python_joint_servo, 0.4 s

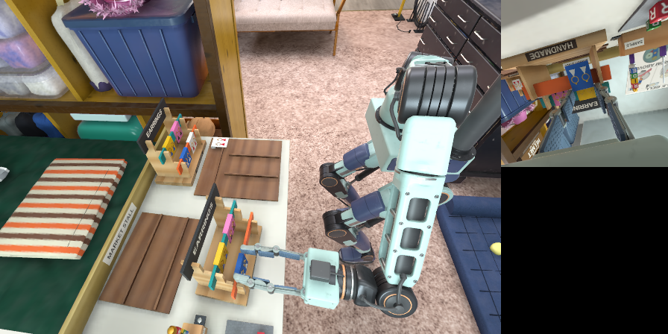R joints -64 62 13 86 -106 90 145, 467 498 106, 99 -11 -5, 11 99 -1, 47. Torso joints 273. Base. Camera 406 665 642, 12 -63 -77, -99 -10 -7
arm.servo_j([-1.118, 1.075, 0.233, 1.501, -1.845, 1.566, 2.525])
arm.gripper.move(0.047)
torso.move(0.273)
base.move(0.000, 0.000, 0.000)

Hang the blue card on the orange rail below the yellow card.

arm.gripper.move(0.052)
